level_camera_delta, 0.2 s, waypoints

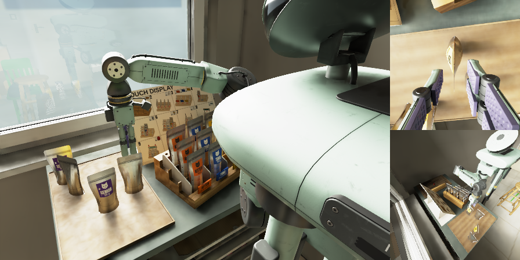R -210 397 628, -1 100 0, 43 0 -90, 31. Base. Camera 585, 0 48 88, 100 0 0

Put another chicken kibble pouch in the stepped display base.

R500500500500499500500 B500500500
